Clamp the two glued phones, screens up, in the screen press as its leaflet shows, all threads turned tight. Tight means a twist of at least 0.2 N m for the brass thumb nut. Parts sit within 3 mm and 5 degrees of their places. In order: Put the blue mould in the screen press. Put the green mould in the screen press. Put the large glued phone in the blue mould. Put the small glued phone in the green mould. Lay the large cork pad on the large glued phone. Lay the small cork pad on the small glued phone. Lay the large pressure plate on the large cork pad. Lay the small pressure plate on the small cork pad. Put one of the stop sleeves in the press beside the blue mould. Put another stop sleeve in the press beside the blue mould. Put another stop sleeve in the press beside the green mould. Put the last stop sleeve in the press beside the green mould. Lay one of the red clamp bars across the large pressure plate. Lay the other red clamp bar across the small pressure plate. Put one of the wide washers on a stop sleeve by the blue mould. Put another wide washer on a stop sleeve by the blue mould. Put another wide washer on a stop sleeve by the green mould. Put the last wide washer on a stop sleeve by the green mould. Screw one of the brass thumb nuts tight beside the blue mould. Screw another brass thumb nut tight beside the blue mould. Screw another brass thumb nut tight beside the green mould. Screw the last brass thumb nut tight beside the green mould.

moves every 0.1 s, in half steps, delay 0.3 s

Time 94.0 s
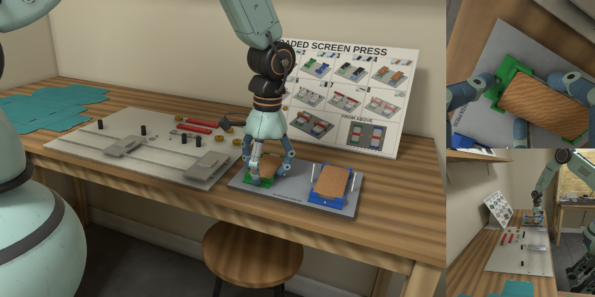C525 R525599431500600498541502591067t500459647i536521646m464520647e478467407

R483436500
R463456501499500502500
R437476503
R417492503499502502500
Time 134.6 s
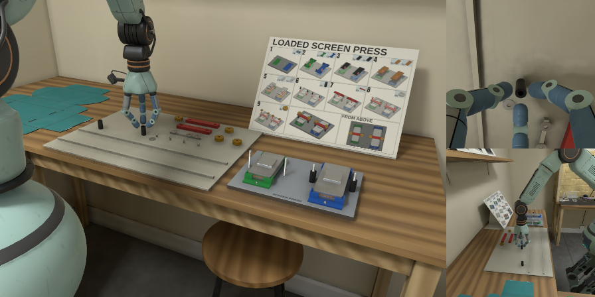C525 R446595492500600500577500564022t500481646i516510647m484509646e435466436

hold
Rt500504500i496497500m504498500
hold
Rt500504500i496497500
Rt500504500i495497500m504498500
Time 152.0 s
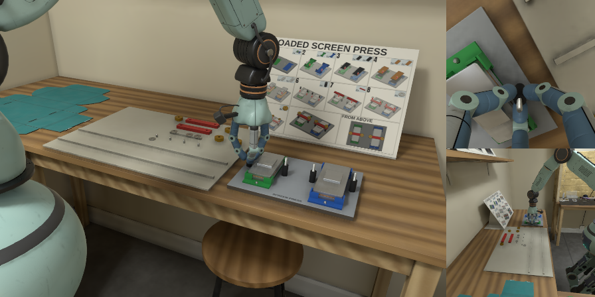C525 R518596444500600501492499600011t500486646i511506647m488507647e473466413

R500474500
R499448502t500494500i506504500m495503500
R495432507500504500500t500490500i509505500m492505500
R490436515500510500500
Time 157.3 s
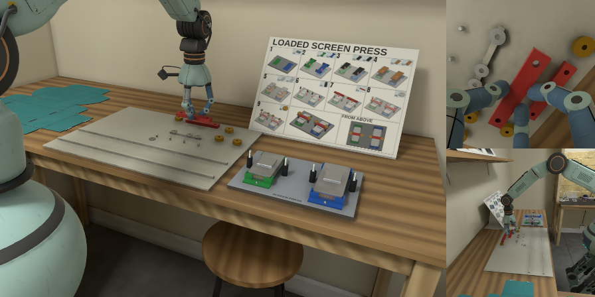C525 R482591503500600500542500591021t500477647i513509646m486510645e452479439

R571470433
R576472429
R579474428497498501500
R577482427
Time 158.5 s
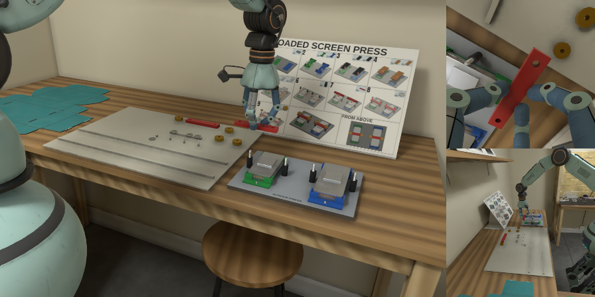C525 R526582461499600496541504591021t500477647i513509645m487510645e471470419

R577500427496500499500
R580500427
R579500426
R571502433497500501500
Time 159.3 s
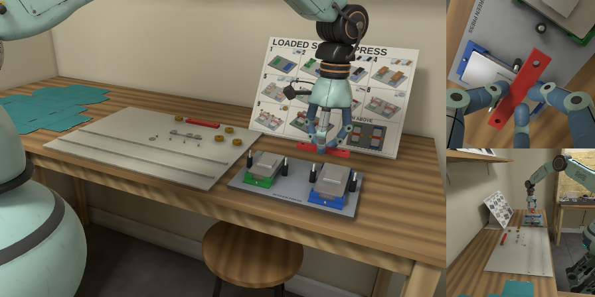C525 R559582430498600493541507591021t500478647i513510645m487510645e489478404

hold
hold
hold
hold
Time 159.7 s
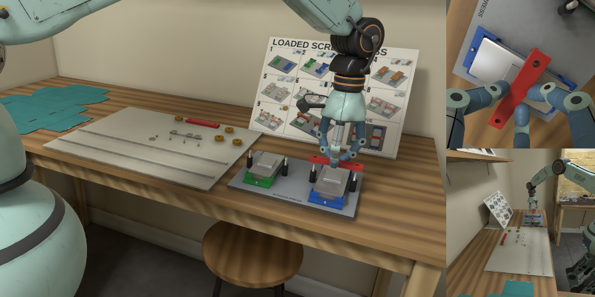C525 R563587425498600493541507591021t500478647i513510645m487510645e493484401

R502504501
R503508502501502503500
R502516501
R500522500
R500524500
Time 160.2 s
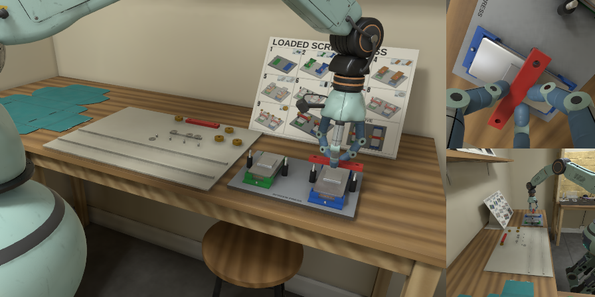C525 R563587425498600493541507591021t500478647i513510645m487510645e493484401

R500524500
R500516500
hold
hold
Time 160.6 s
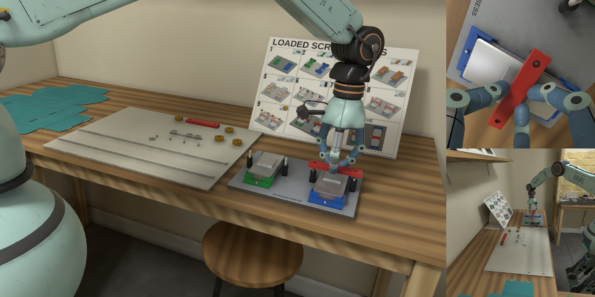C525 R564591425497600493542507590021t500478647i513510645m487510645e495488402

Rt500505498i498497498m502498499
R500500500t500502500i499499500m501499500
Rt500499500i501501500m499501500
Rt500497500i503502500m497501500
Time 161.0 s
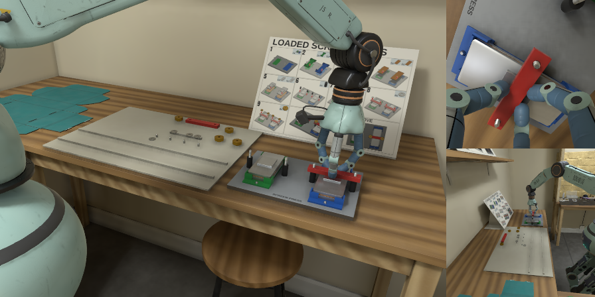C525 R564593425497600493542507590021t500478647i513510645m487510645e495489402

Rt500495500i505502500m495502500
hold
Rt500499500i506502501m495502501
Ri505502501m496501501
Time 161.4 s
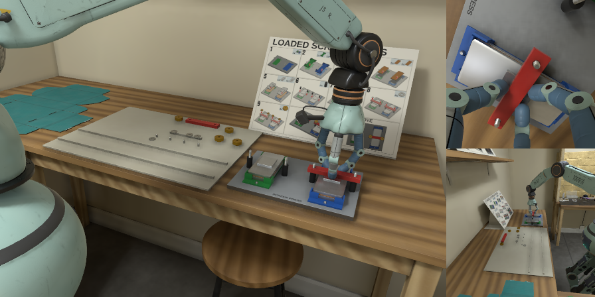C525 R564594425497600493542507590025t500475647i514511645m485511645e495489402

R500496500i505501501m496501501
R500474500
R499450502
R490440510
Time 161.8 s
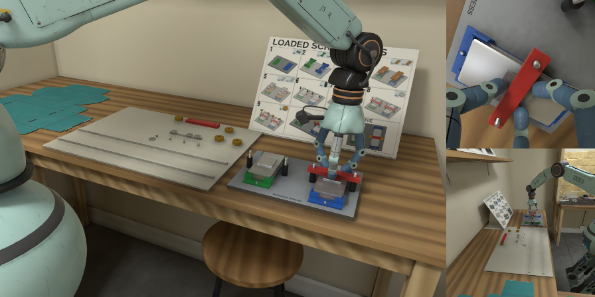C525 R564593425497600493542507590034t500473647i520513646m480512646e495489402

R478448524503500499500m499500500
R461468546
R447488563
R436498575
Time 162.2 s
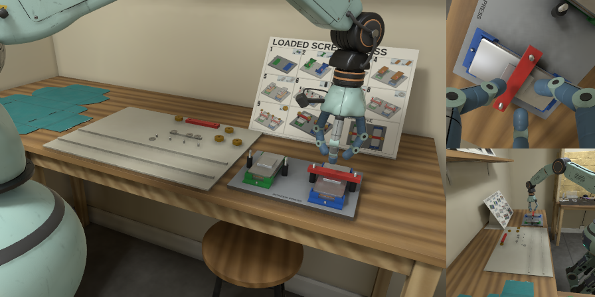C525 R562583427497600494542507591036t500473647i522513647m478513646e493483401

R434500578
R431500579503500499500
R431500579
R431500581
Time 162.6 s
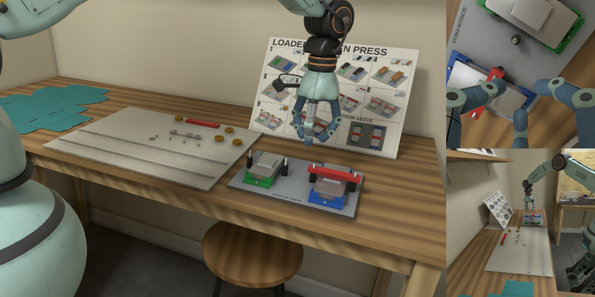C525 R551580441498600494542506591037t500473647i522513647m478513646e486477407

R431500581
R434498578503500499500
R432500577
R430500580
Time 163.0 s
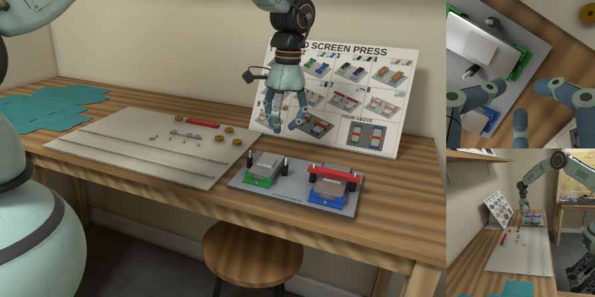C525 R536581459498600495542505591037t500473647i522513647m478513646e478474415

R430502580502500501500
R431502581503500499500
R432504580503500499500
R431510579
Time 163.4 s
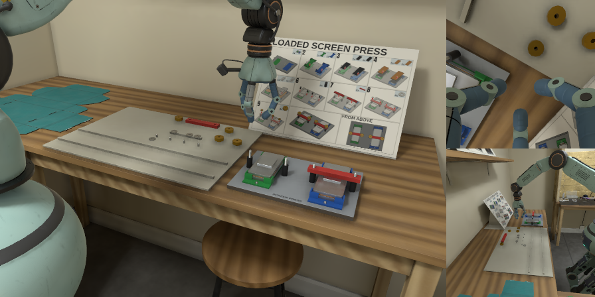C525 R521580476499600496542504591037t500473647i522513647m478513646e471474423

R433520575503500499500
R434526578
R436530575
R438532571
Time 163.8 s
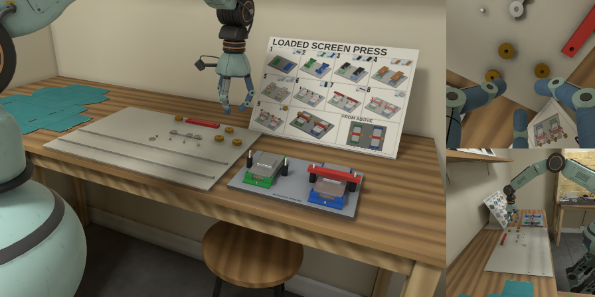C525 R507582493499600497542503591037t500473647i522513647m478513646e464478431

R445532562504500501500
R456526550
R468518536503500499500
R485510519
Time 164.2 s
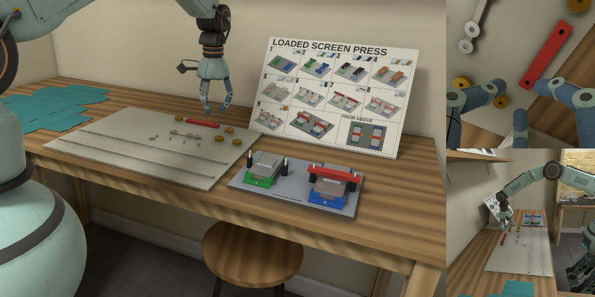C525 R493589509500600498542502591037t500473647i522513647m478513646e458487440

R495504507
hold
hold
R500522500
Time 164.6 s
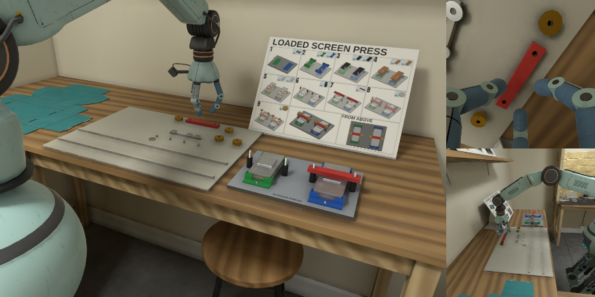C525 R488592516500600499542500591037t500473647i522513647m478513646e454493445

R499542502
R499546502
R500536500
R500520500
R500508500
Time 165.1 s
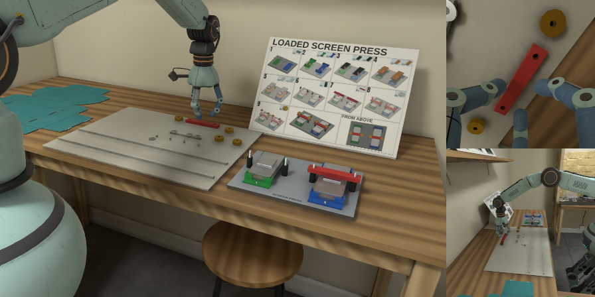C525 R488597516500600500542500591037t500473647i522513647m478513646e455496445

hold
Rt500505500i496497500m504498500
hold
Rt500506500i496497500
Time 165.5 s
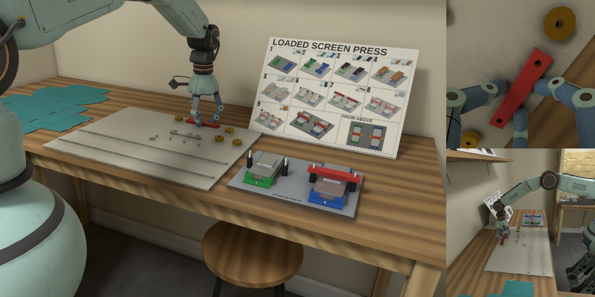C525 R488601516500600500542500591036t500473647i522513647m478513646e455499446

Rt500505500i495497500m504498500
Rt500501500i499500500m504498500
Rm504497500
Rt500500499m504497500
Rm505496500
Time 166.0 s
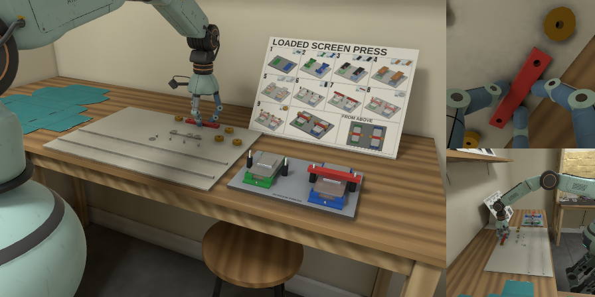C525 R487601516500600500542500591029t500477647i519511647m481512647e455499446

Rt500503499i498498499m502498499
Rt500507498i494496497m505496497
R498500499t500509497i492495496m505496496
R500486500t500507498
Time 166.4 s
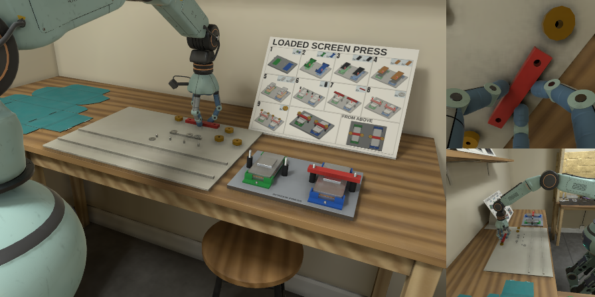C525 R488601516500600500542500591027t500476647i518511647m484510647e455499446

R502468501i497496499m504495498
R500454500
R498450499
R500468500
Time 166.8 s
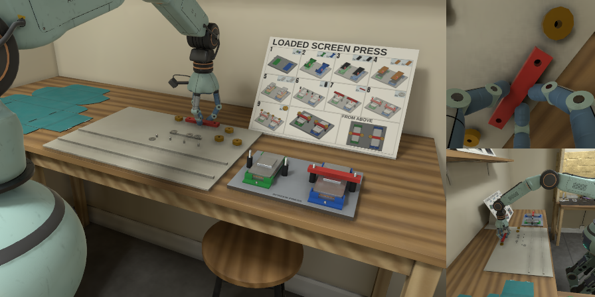C525 R488599516500600500542500591021t500478647i514510645m487510645e455499446

Rt500507497i497496498m504496497
R500500500
hold
R501498496
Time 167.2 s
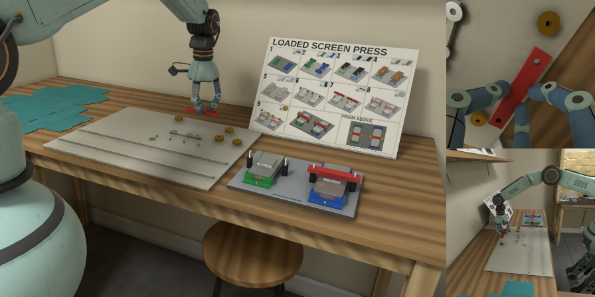C525 R488591516500600500542500591021t500478647i514510646m487510646e454493444

R514490476m502495498
R530482450499500502500
R542472429
R549470419499500502500
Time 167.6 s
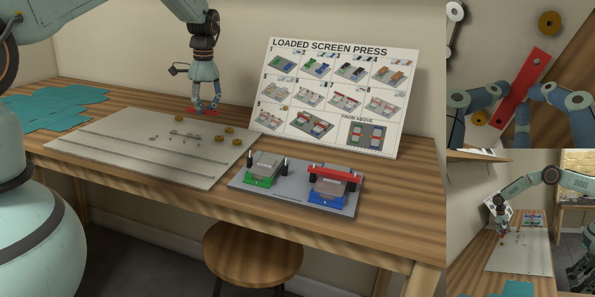C525 R488591515500600500542500591020t500478647i514510645m488510645e454493444

R551472416497500501500
R552476412496500502500
R552480412
R554486408
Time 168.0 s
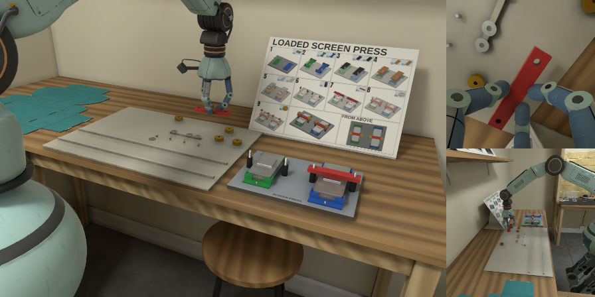C525 R497585500499600499542501591020t500478647i514510645m488510645e458481437

R554494408497500501500
R553498410496500502500m501495499
R554500411496500502500
R554500408
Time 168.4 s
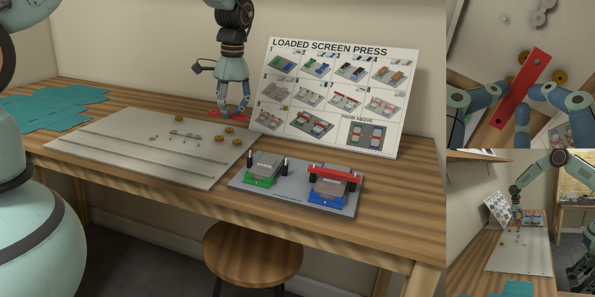C525 R508582480498600498542502591020t500478647i514510645m488510645e463471427

R553500410497500501500m503496498
R552500412
R548502417496500502500
R542506429
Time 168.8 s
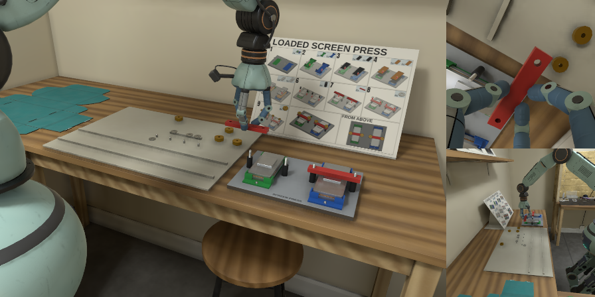C525 R519582460496600497542504591021t500478647i513510645m487509645e469467418

R529520452
R514530476
R505524489
hold
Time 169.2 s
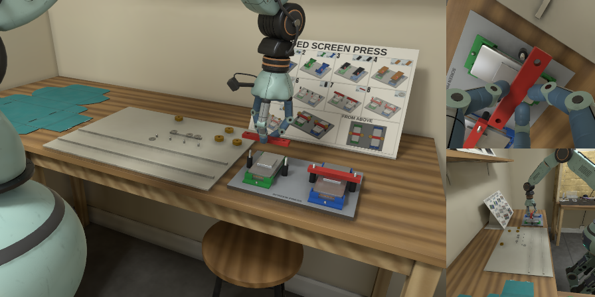C525 R529583443495600496542506591021t500478647i513510645m488510645e475466410

R500500500
hold
hold
R497504501
R497508498497500501500
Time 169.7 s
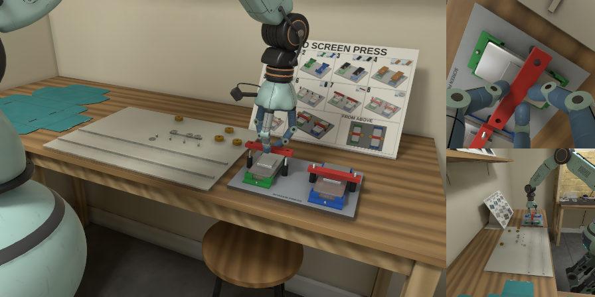C525 R530587441495600495542506591021t500478647i513510645m488510645e477468410

R498514499
R500520500
R500526500
R500524500
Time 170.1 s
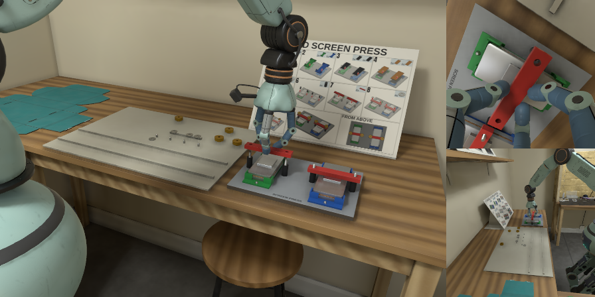C525 R529588441495600494542507591020t500478647i513510645m488510645e477468410

R500516500
hold
hold
hold
